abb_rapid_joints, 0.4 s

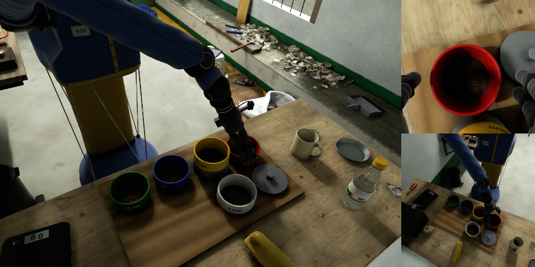R joints 118 0 -129 91 -27 16 -150, 820 263 83, 16 40 -90, 93 -36 0, 143, tips 0 -83 177, 15 82 178, -15 82 178. Torso joints 629. Base. Camera 1280 -245 756, -59 42 -69, 55 84 4
MoveAbsJ [118.3,0.5,-128.9,90.8,-26.8,16.2,-149.8], vmax, fine, tool0;
g_MoveTo 142.9;
Set_thumb [0.0,-83.5,176.8];
Set_index [15.2,81.8,178.2];
Set_middle [-15.2,82.1,178.0];
Set_torso [629.3];
Set_base [0.0,0.0,0.0];

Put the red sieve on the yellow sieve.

MoveAbsJ [115.6,-0.8,-129.7,89.3,-26.1,14.5,-150.4], vmax, fine, tool0;
g_MoveTo 116.8;
Set_thumb [0.0,-70.5,176.8];
Set_index [15.2,67.9,178.3];
Set_middle [-15.2,67.3,178.2];
Set_base [0.0,0.1,0.0];
